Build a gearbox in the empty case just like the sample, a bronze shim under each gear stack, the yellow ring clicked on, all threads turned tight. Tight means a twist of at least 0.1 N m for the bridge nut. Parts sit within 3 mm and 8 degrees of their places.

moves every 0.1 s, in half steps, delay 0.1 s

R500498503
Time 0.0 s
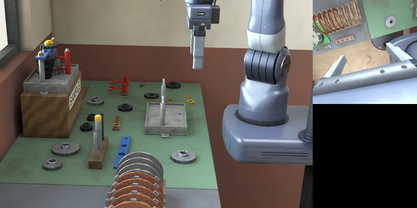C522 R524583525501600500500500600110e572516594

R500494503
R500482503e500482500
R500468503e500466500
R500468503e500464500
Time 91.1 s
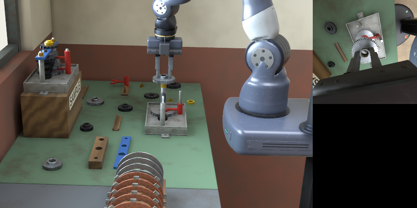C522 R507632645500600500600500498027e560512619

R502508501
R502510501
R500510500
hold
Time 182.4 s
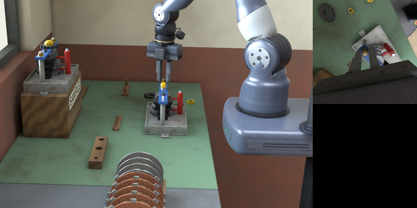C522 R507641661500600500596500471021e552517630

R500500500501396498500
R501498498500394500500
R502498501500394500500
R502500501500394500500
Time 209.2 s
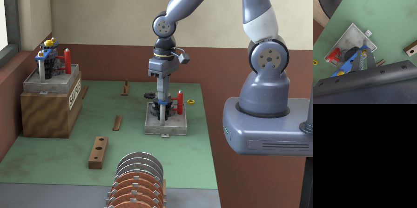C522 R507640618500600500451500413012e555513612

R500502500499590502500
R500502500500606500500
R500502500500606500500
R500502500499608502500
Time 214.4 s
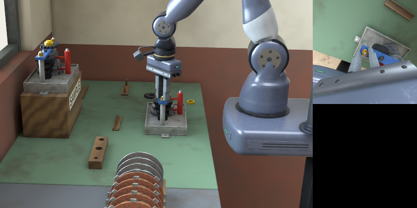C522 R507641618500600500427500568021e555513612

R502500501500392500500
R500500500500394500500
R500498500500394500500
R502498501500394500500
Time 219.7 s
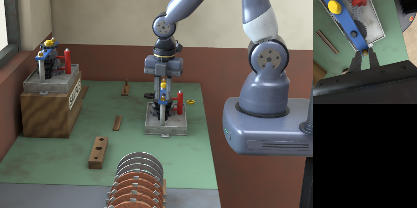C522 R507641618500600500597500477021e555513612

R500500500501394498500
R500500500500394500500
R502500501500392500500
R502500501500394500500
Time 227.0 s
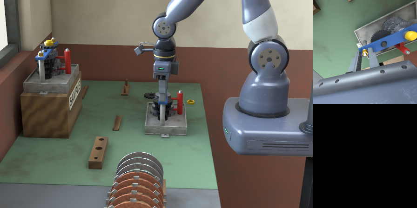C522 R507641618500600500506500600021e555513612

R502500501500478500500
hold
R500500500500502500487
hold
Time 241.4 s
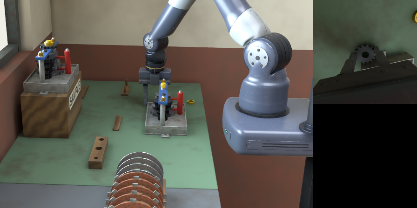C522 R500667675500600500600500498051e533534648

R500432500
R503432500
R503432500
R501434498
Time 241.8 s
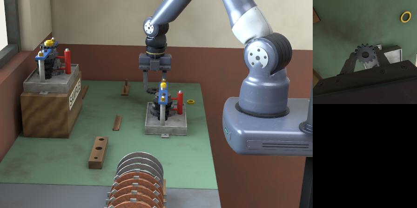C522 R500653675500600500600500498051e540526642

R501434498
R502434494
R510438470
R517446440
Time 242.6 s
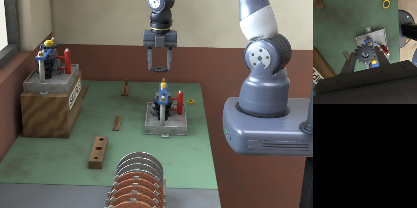C522 R503630660500600501600500498051e557513624

R514524451
R504526481
R501518496
hold
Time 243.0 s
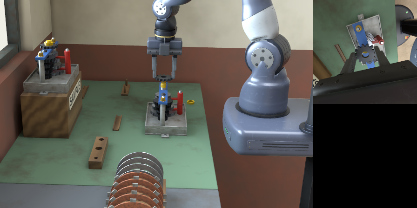C522 R507633646500600500600500498051e558512620

hold
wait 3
R500500503
hold
hold
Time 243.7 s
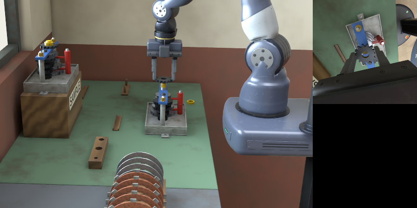C522 R507634646500600500600500498051e558513621

hold
R502500501499498502500
R502504501499496502500
R500508500500496500500
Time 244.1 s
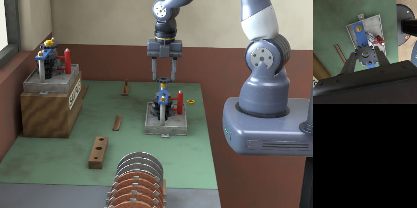C522 R507635647499600500600501499051e558513621

R500508500
R499508502500498500500
R502508501
R500510500
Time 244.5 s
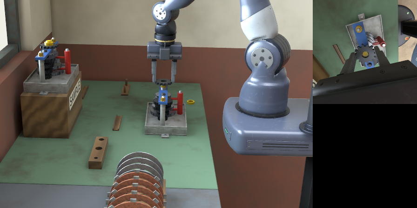C522 R507636647500600500600500501051e556513622

R500510500
R502510501
R502508501
R500508500
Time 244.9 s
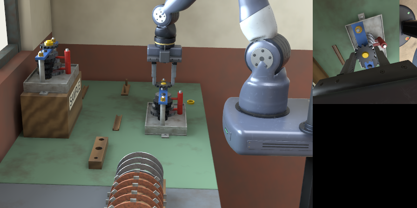C522 R507639647500600500600500501051e555514622

R500508500
R502508501
R502508501
R500506500
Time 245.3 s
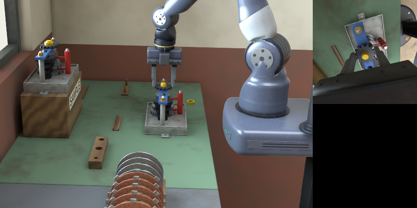C522 R507641647500600500600500501051e553515623

hold
hold
R502500501500500500511
hold
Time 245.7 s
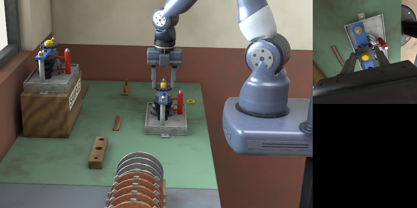C522 R507642647500600500600500501051e552515624

hold
hold
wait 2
R501484498
R503468502500500500496
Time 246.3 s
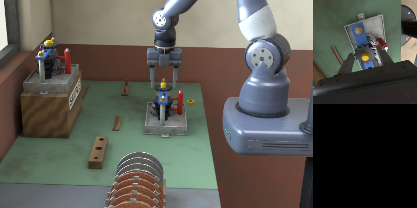C522 R507642647500600500600500501062e552515624

R510452513
R520444530500502500497
R535462554
R549488574500502500497
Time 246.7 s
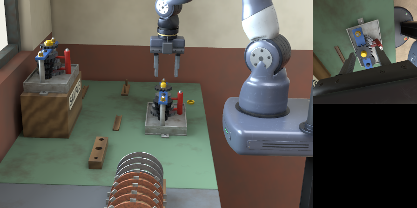C522 R510631651499600500600501501055e560512621

R556514582
R556530582501500498496
R554542581
R551552578
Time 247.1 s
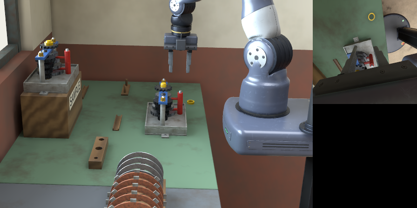C522 R522635669500600499600500500048e562513627

R547566570501502498500
R540576560
R529586544
R518584529
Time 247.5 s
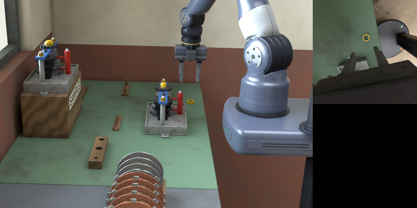C522 R531649683500600499600500499048e558519643

R511568516
R504542505502502501500
R500520500
R501504498
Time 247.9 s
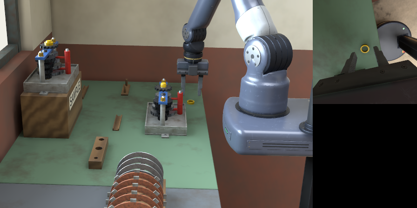C522 R533662686500600500600500498048e553527655

hold
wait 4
R500500497
hold
hold
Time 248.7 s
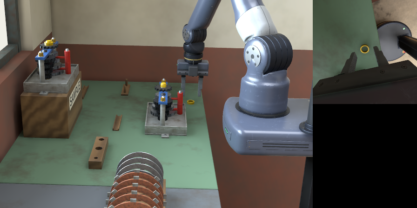C522 R533662686500600500600500498048e553527655

hold
R500514500500500500493
R500530500500500500488
R500534500
R500528500
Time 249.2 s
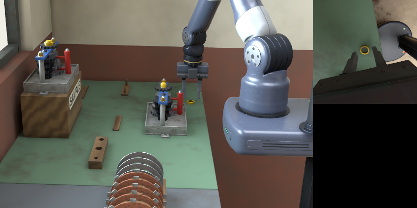C522 R533666686500600500600500498037e551529657

R500516500
hold
hold
R501498498500500500484
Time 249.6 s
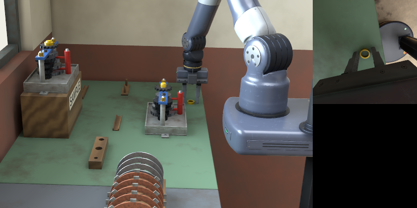C522 R533670686500600500600500498036e550532660

hold
hold
R500500500
hold
hold
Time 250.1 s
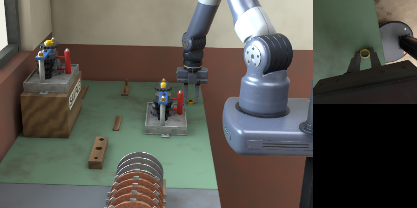C522 R533670686500600500600500498026e550532660

R501486498500500500490
R500466497
R496440489
R487418480
R479412464
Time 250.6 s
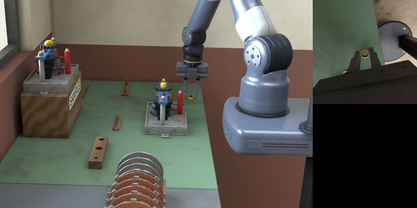C522 R533662685500600500600500498026e552527654

R470412450
R463422440
R457432430
R452442424
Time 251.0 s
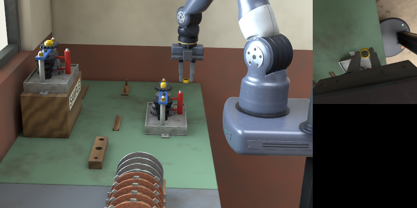C522 R526644675500600500600500498026e558516637

R450448420
R448454416
R448464416
R452486427
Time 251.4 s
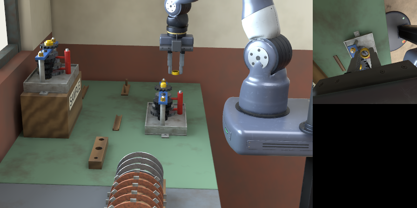C522 R516632658500600500600500498026e563512623

R462506441
R475522464
R491526486
R498518499
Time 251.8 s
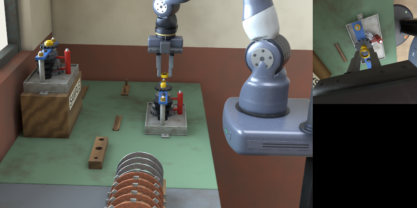C522 R507632645500600500600500498026e560512619

R500506500
hold
hold
R502502501
R500506503
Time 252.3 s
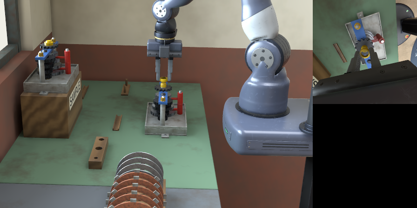C522 R507634645500600500600500498026e558513620

R499508504
R499508504
R500510503
R502510501
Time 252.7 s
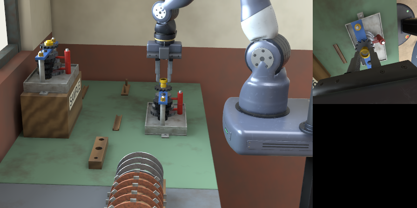C522 R507636645500600500600500498026e557513621

R500510500
R500510500
R500510500
R502510501
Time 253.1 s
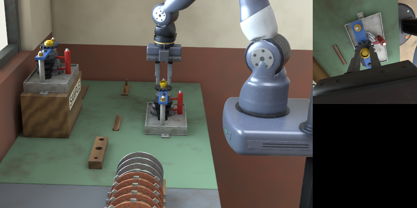C522 R507638646500600500600500498026e555514622

R502510501
R500508500
R500510500
R502514501
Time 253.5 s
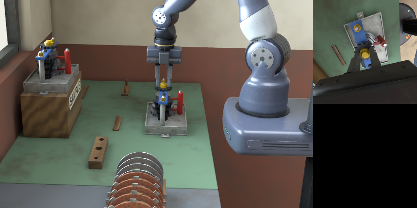C522 R507640646500600500600500498026e554514623

R502516501
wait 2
R502510501
R502504501
R502500501
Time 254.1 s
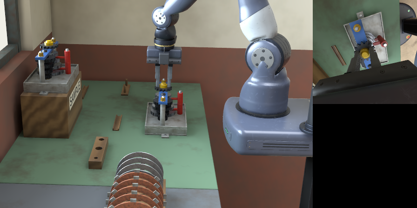C522 R507640645500600500600500498026e553514623

R500496500
R500494500
hold
hold
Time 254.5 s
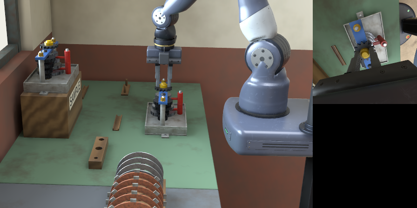C522 R507640645500600499600500498026e554514622

hold
R502500501
R502502501
R502502501502500501500
hold
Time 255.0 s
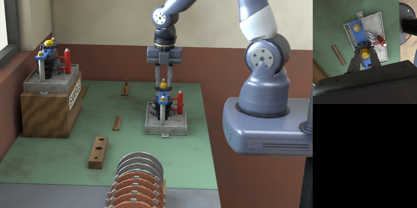C522 R507640645500600499600500498026e554514623

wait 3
R500500503
hold
hold
R500500503502500501510
hold
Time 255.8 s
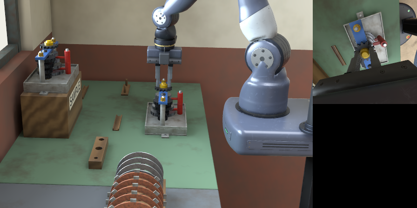C522 R507640645500600500600500498026e554514623

hold
hold
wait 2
R503488500
R504472501
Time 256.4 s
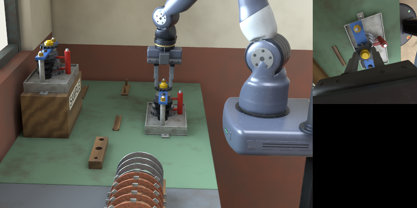C522 R507640646499600500600501498036e554514622

R507446500
R508424499
R510416500
R510418500
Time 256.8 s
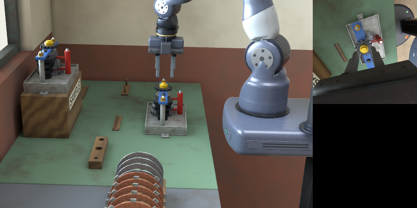C522 R508629646499600500600501498036e563511618

R507440500
R504464501
R502484501
R500494500
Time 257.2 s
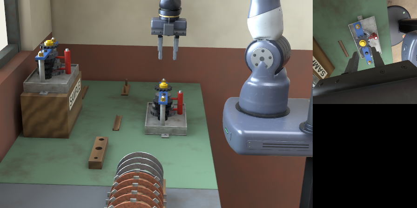C522 R510616646499600500600501498036e572509613

hold
hold
hold
hold
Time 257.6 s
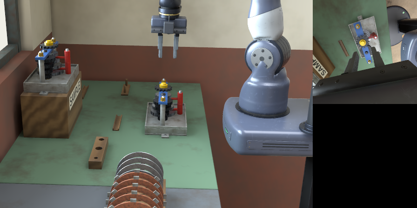C522 R510615646499600500600501498036e573509613

hold
hold
hold
hold
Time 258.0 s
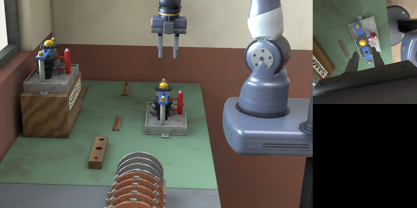C522 R510615646499600500600501498036e573509613

done
